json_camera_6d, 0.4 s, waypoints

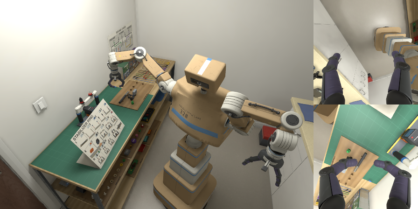R -336 -144 1569, -1 77 64, -99 8 -12, 36, tips 0 -27 130, 0 26 131. L 472 311 844, -1 76 65, -73 -45 52, 126, tips 0 75 146, 0 -74 147. Base. Camera 1164, 1 -76 -65
{"right": {"position": [-0.336, -0.144, 1.569], "rotation": [0.144, 0.637, -0.757, -0.989, 0.081, -0.119], "gripper": 0.036, "thumb": [0.000, -0.027, 0.130], "index": [0.000, 0.026, 0.131]}, "left": {"position": [0.472, 0.311, 0.844], "rotation": [-0.685, 0.466, -0.559, -0.728, -0.449, 0.518], "gripper": 0.126, "thumb": [0.000, 0.075, 0.146], "index": [0.000, -0.074, 0.147]}, "base": [0.000, 0.000, 0.000]}

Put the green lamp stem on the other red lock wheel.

{"right": {"position": [-0.339, -0.142, 1.569], "rotation": [0.144, 0.637, -0.757, -0.989, 0.082, -0.119], "gripper": 0.036, "thumb": [0.000, -0.027, 0.130], "index": [0.000, 0.026, 0.130]}, "left": {"position": [0.469, 0.312, 0.843], "rotation": [-0.685, 0.469, -0.558, -0.729, -0.447, 0.518], "gripper": 0.126, "thumb": [0.000, 0.075, 0.146], "index": [0.000, -0.074, 0.147]}, "base": [-0.017, 0.009, 0.000]}
